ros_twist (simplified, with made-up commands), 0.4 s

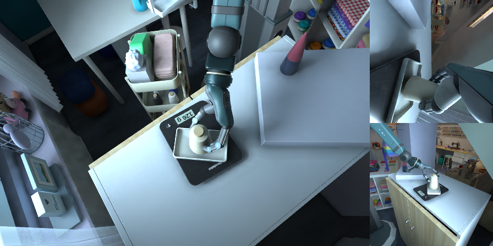R 601 484 1205, 77 -1 -64, 2 100 1, 52, tips 15 14 124, 21 81 126, 4 81 125. Camera 685 659 1760, -11 -38 -92, -83 54 -12

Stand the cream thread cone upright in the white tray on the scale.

twist: {linear: {x: -0.046, y: 0.001, z: 0.045}, angular: {x: 0.00, y: 0.00, z: 0.06}}
gripper: {position: 0.096}
thumb: {thumb_x: 0.001, thumb_y: -0.052, thumb_z: -0.003}
index: {index_x: 0.000, index_y: 0.046, index_z: -0.002}
middle: {middle_x: 0.000, middle_y: 0.052, middle_z: -0.001}
